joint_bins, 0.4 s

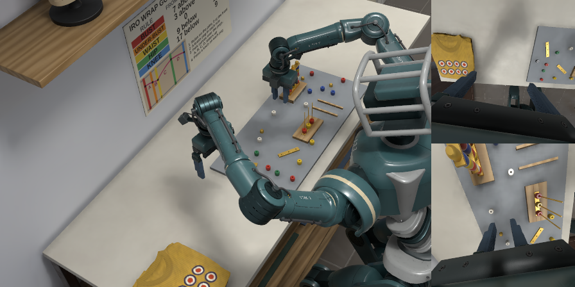R joints 118 21 -117 78 -60 81 -50, 525 -109 926, 0 0 -100, -99 -15 0, 31. L joints -14 130 34 95 131 -98 26, 390 342 1087, 0 0 -100, 0 -100 0, 110. Torso joints 264. Base. Camera -439 1055 2289, 52 -46 -72, -73 -68 -10

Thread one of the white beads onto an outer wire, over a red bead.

103 117 118 103 122 111 114 71 128 128 128 129 128 128 128 255 129 128 128 128
